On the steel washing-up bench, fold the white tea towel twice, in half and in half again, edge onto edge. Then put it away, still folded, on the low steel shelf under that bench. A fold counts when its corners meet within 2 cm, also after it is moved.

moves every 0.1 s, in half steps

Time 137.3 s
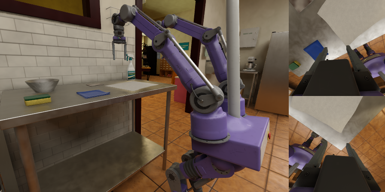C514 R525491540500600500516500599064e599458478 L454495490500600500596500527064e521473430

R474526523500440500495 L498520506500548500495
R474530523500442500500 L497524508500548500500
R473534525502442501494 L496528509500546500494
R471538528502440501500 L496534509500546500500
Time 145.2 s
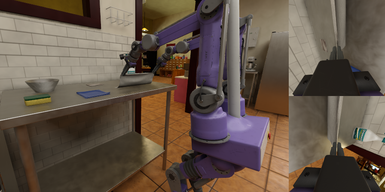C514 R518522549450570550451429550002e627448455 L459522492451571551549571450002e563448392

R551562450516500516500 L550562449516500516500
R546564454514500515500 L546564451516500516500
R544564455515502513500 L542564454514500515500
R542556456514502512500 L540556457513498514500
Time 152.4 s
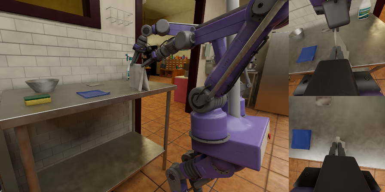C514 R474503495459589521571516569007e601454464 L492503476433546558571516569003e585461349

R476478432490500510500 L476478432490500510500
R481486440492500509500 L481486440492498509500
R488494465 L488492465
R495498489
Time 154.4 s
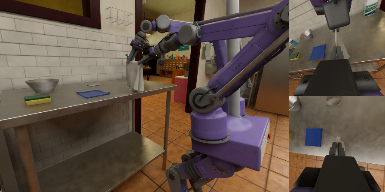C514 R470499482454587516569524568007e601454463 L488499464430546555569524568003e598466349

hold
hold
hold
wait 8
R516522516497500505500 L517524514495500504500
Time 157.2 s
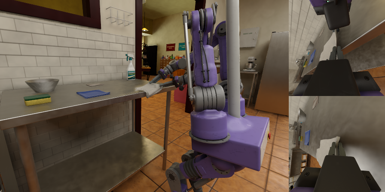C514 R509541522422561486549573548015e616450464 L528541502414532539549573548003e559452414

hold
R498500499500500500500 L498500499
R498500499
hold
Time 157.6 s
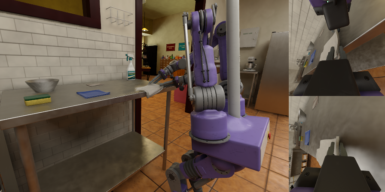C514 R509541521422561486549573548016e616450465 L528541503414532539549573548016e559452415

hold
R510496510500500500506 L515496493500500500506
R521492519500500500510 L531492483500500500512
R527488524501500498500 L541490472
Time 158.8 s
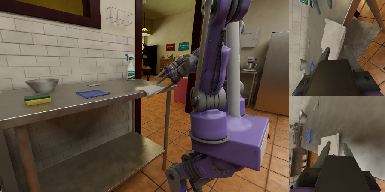C514 R522534524422562487550573546042e621449457 L525539483445561557569572489050e556455359

R545498449487522505500 L461506458489540505500
R549498444484528506504 L466504464495536507500
R543500449484528506500 L472504471499530509500
R534500455485528507500 L477504477500524507500
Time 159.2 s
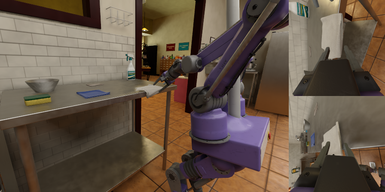C514 R531534513418558495554579529046e632449442 L519540476457561566561574472050e578462345

R531498458485528507500 L479506481501522506500
R531500458483530507504 L481506482501522506500
R526502455479536510500 L484506484502522508500
R519504455476542510500 L487504486503524509500
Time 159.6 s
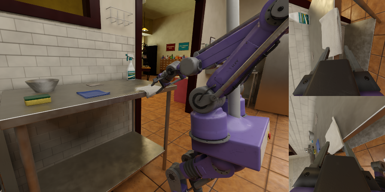C514 R538534503415552511553585501050e646454427 L514542471466558574551577462049e594462352

R507512461477540508500 L491502492505520511500
R497522469480536508500 L497502498505514511500
R491526472481534506500 L497504501503510509500
R488524475484530506500 L497502498504508508500
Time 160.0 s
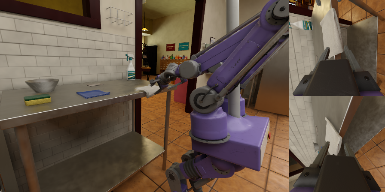C514 R537539495418551526545586475050e664459428 L513542470470553579541582460049e598461360

R488520479485524507500 L498500499504504508500
R487518484487520505500 L498502499503502507500
R488512489491514503500 L500502500502502504500
R493508495496508502500
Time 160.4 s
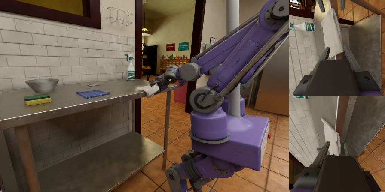C514 R535542492419550532538585463050e666458440 L512542470469550581537585462049e599460361

R499504497 L500500500502500501500
hold
hold
R499496502499500497497 L500496500499498497497
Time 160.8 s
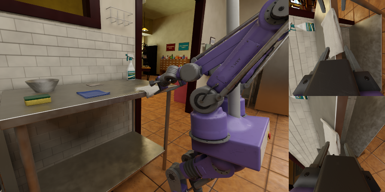C514 R535542492420549533537585463050e666457441 L512542470469550581537585462049e599460362

R499476502497494491500 L501474503498490489497
R499454502495488479500 L501452503498482479497
R498446503492482470496 L499446502497472469500
R491450506491478464492 L492450504497466462495
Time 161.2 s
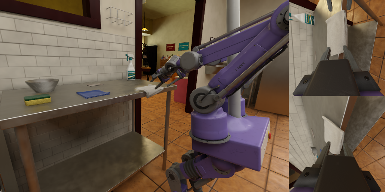C514 R535533493427565522555575463039e669460436 L512532471466558574558575468038e601465352

R471466507490476462500 L482468509498464457500
R451484507490474459496 L473484511498462457496
R431494505490474459500 L465492515497462459500
R414496504490474462495 L459496518497462459496
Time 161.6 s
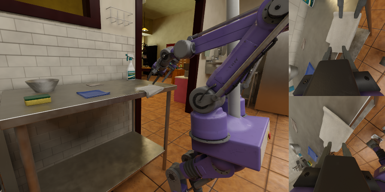C514 R522529494448585504581551472030e650451446 L506529473467570563585552487030e594460356

R406498505490476462500 L453500519498462457500
R403500506490478462500 L455500520497464459500
R411504506491478464500 L459504518497466462500
R418508506491478467500 L460508516498468464500
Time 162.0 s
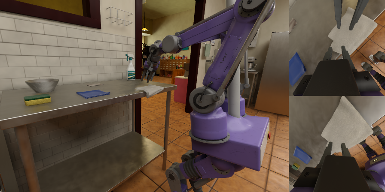C514 R502529495474596491596524485030e618450462 L496529477474580554596524511030e584453370

R425520506493480468500 L465518515497472466500
R432530507493482471497 L468528514497474469497
R445534506493486478497 L472532512498478474500
R459532503494490484497 L480528508498484482500
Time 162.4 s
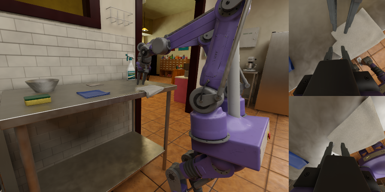C514 R489536496496599483600504497027e591460471 L489535480483586548596503529027e574449382

R474520502497494491500 L489518505500492490500
R487510501499496494500 L494510501501496496500
hold
hold
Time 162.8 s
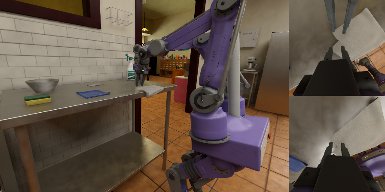C514 R486538496500598482600500499027e584464473 L488537480484586548595500532027e571449386

hold
R500518500 L501518498
R502534501 L501534498
R502534501 L498536499
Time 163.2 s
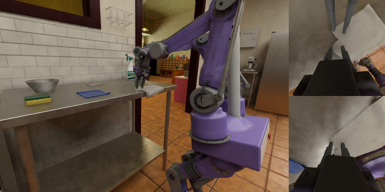C514 R486542497500598483600500499027e584464473 L488541480484586548595500532027e570448387

R500526500 L500528500
R500516500 L501516498
R501506503500500500492 L502506497498500499492
L500506500
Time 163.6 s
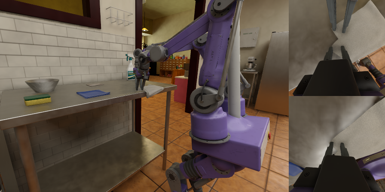C514 R486545497500598482600500499019e583465473 L489544480484586548595499532024e569448388

R498504499500500500490 L499506502500500500490
R499504497500500500490 L496506502499500502490
R501504496500500500493 L496506502499500502491
R501504496 L497506505499500502495
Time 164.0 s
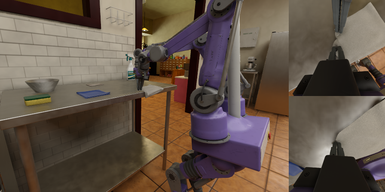C514 R487545496499598483600501499003e583465473 L489544480484586548595499532002e569448388

R498504496500500500495 L497506505
R498504496 L497506505
R499500497 L497504505
R504480501497504501500 L497486501499496497500
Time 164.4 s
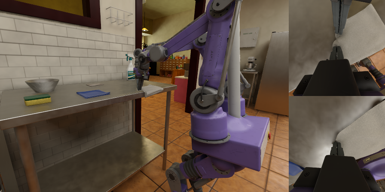C514 R487544496499598483600501499002e584464473 L488544481484586548595500532002e568448388

R508458506496508502500 L497464493499490494500
R516442509494510505500 L499450484498484492500
R522436510493514507500 L499448480498480489500
R525440510491516506500 L499454480498480489500
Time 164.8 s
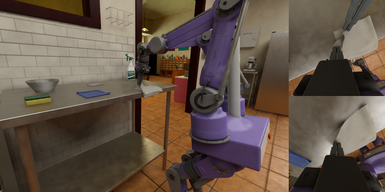C514 R490532498494597478599504490002e589461473 L488534478485588545590493544002e572449385

R525452510491516506500 L498464482500480490500
R518468505494510505500 L497478486500486493500
R509484501 L498488492501494496500
R502494501500502500500 L498496499499498497500
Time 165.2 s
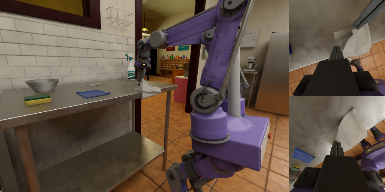C514 R494526499489596475598506483002e595458472 L488529475485589544585489551002e575449384

hold
L500500500
hold
hold
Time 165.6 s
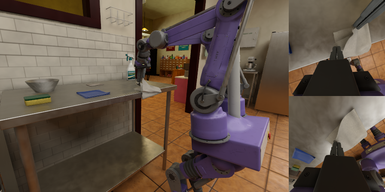C514 R494526499489596475598506483002e595458472 L488529475486589543585489551002e575449384

hold
R512480504495508504500 L497476493498482492500
R527456507491516506500 L496450485496464481500
R539444507489518509500 L496438481498454474500
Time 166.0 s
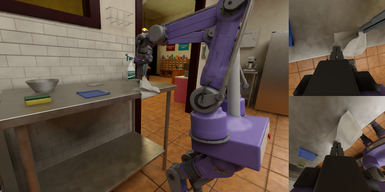C514 R497519500484595472596508475002e599456471 L487522473487591539573482566002e575449384

R541442504489520509500 L496436478499450473500
R540440501489520509500 L498434474498450472500
R542440500490520508500 L501434474498452472500
R546440498490518508500 L503434475498450472500
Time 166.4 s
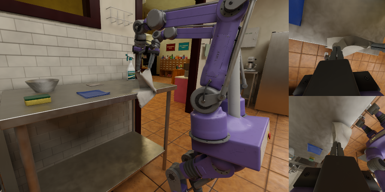C514 R506508500475591468592512462002e610452467 L487509468492593535544472586002e576449385

R545440495490518508500 L505436475498450472500
R545440492490518508500 L509436472497452473500
R547440491490518508500 L511436471497452473500
R550440488490518508500 L513438470498452472500
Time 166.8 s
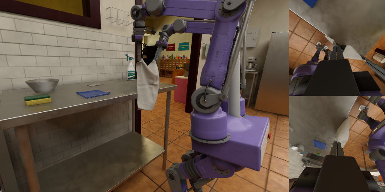C514 R517493498464586465584514447002e621449460 L489493461500595531497469595002e575449388

R550442484490516508500 L516440470499454473500
R548448480493516507500 L517446468498456474500
R548454477493514507500 L520452468497458476500
R545460473493512507500 L523460467498460479500
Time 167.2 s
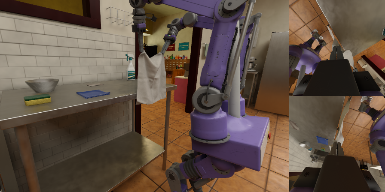C514 R528482494455582465576515437002e631448451 L493481454508595531461474588002e575449390

R544466472492512504500 L523464470498464479500
R545470470493510503500 L524468468498468482500
R543472469495508504500 L524474468497470483500
R539478469496506502500 L526480469497476486500
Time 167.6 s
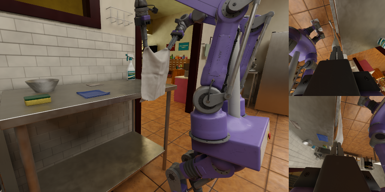C514 R536476488450579465572514432002e639449442 L498475448513594532440482578002e578449391

R534486472496506502500 L523486474499480487500
R523492482 L514492483500488493500
R511496491 L507496490499494497500
R502498497
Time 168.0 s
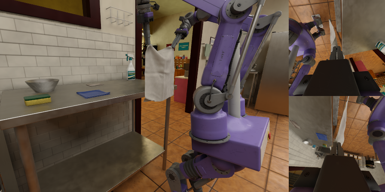C514 R542473483449578465570514430002e644451437 L501473444515593533431486571002e581450392

hold
hold
hold
hold
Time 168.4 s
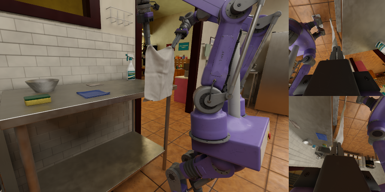C514 R542473483449578464570514430002e644451437 L501473444515593533431486571002e581450392

hold
hold
hold
R500500500500502500500
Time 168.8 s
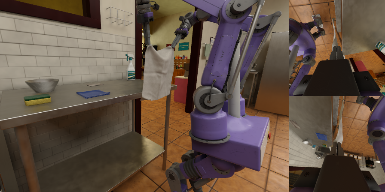C514 R542473483449578465570514430002e644451437 L501473444515593533431486571002e581450392

hold
hold
hold
hold
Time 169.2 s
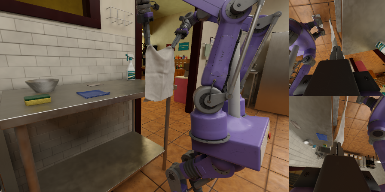C514 R542473483448578465569514429002e644451437 L501473444515593533431486571002e581450392

hold
hold
hold
hold
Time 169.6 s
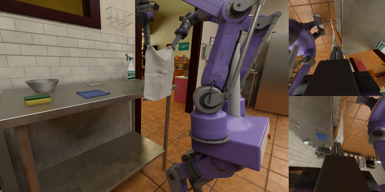C514 R542473483448578465569514429002e644451437 L501473444515593533431486571002e581450392

hold
hold
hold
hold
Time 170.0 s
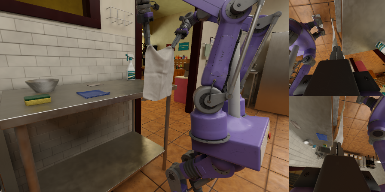C514 R542473483448578465569514429002e644451437 L501473444515593533431486571002e581450392

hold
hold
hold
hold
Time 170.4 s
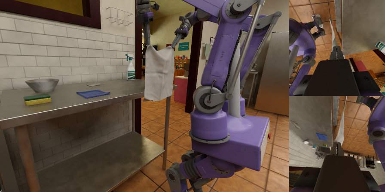C514 R542473483448578465569514429002e644451437 L501473444515593533431486571002e581450392

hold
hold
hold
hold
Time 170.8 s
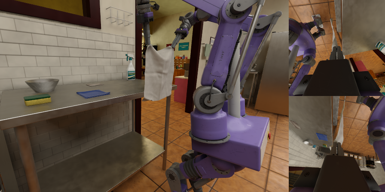C514 R542473483448578465569514429002e644451437 L501473444515593533431486571002e581450392

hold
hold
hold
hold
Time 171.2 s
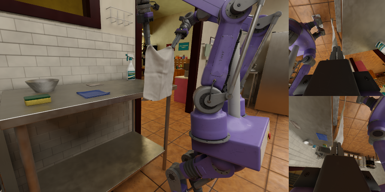C514 R542473483448578465569514429002e644451437 L501473444515593533431486571002e581450392

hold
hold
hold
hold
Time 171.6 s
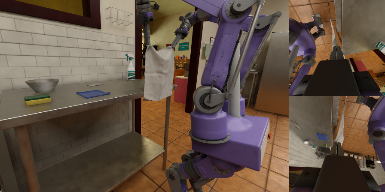C514 R542473483448578465569514429002e644451437 L501473444515593533431486571002e581450392

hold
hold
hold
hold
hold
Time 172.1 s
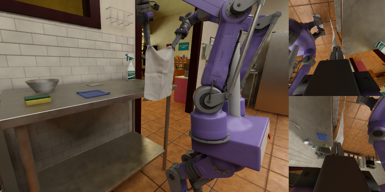C514 R542473483448578465569514429002e644451437 L501473444515593533431486571002e581450392

R497530508498500499500 L493530503499500497500
R494562515495500497500 L484562509496500495500
R486580524495500494500 L475578515495500494500
R479584530495500494500 L469584520493500495500
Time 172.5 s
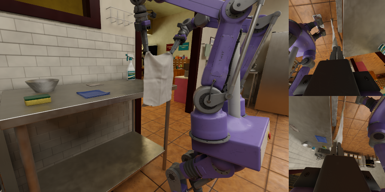C514 R540484486450578463570510429002e642450437 L498484445518593531430490571002e580449391

R473582535495500494500 L466582528493500495500
R469576537495500494500 L464576534495500494500
R462568541495500494500 L461568539495500494500
R456562545495500494500 L456562542493500495500
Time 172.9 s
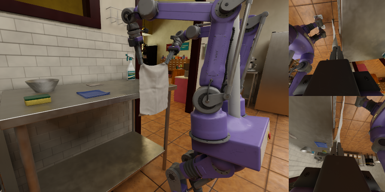C514 R533501494454578459570504429002e634449445 L490501452522594527430496571002e571448393

R453556547496500495500 L451556549495500497500
R450552551498502496500 L450552551497500498500
R449548552 L450548551
R449544552 L449544552
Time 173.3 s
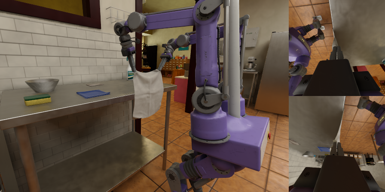C514 R524512504456579457570500429002e622449458 L481512462524594524430500572002e556449399

R449542552 L449542552
R449540552502500501500 L448540554502500501500
R448538554503500502500 L446538553503500502500
R447534556503500502500 L446534553503498502500
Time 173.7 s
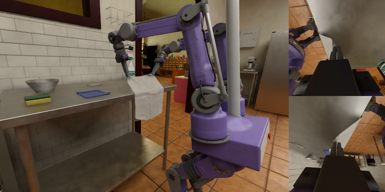C514 R511522517455579458570501429002e610452470 L468522475524594525430499572002e543453407

R447532556505500503500 L447532556505498503500
R446532557504502505500 L446532557504500505500
R448528554504502505500 L446528553504500505500
R450524551 L449524550
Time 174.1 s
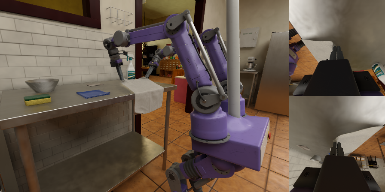C514 R501528528453579459570505429002e600459481 L458528486522594527430496571002e531460415

R453520547505500503500 L454520546505500503500
R454520546507500505500 L455520547505500506500
R456518545505500506500 L455518547505500506500
R455518547505500506500 L455518547505500506500
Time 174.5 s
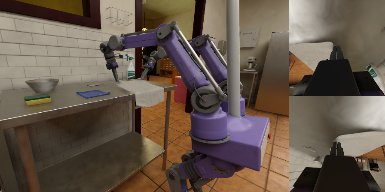C514 R489533539451578462570510429002e591467490 L446534498518594530430491571002e521468422

R454518549505502506500 L454518546505500506500
R454516546507502507500 L454516546507500507500
R459512542507500507500 L459512542508500506500
R465508537505500506500 L465508537508500506500
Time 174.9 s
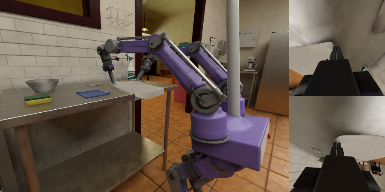C514 R479537550447578466569516430002e584476497 L436537508514593535431484571002e513478427

R476504525504502505500 L476504525
R486502513 L488502514
R495500504502500501500 L497500505501498503500
hold
